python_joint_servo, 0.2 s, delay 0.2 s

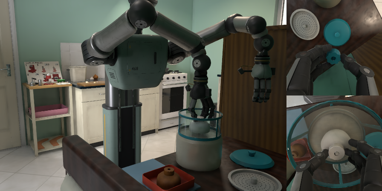R joints 116 -6 -111 98 -63 22 105, 427 103 967, 0 0 -100, 0 100 0, 32, tips 0 -20 146, 23 40 146, 0 30 146, -23 40 146. L joints 129 44 -128 95 -78 25 92, 552 330 1051, 1 0 -100, -73 69 0, 27, tips 0 21 145, 23 -14 145, 0 -24 147, -23 -14 145. Torso joints 727. Base. Camera 1180 -646 1252, -84 51 -18, 52 85 0
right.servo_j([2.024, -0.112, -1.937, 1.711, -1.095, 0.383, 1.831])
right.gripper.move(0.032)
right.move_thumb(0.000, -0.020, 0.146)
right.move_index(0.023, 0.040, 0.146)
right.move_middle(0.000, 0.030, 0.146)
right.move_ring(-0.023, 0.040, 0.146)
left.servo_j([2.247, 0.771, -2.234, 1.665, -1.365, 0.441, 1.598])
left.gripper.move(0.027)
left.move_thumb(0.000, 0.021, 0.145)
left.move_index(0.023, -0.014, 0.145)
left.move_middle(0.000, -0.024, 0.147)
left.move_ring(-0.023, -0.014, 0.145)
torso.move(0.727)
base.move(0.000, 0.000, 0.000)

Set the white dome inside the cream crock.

right.servo_j([1.994, -0.117, -1.954, 1.709, -1.083, 0.350, 1.831])
right.gripper.move(0.018)
right.move_thumb(0.000, -0.012, 0.144)
right.move_index(0.023, 0.041, 0.146)
right.move_middle(0.000, 0.017, 0.143)
right.move_ring(-0.023, 0.041, 0.146)
left.servo_j([2.247, 0.772, -2.233, 1.666, -1.366, 0.441, 1.599])
left.gripper.move(0.012)
left.move_thumb(0.000, 0.014, 0.143)
left.move_middle(0.000, -0.012, 0.143)
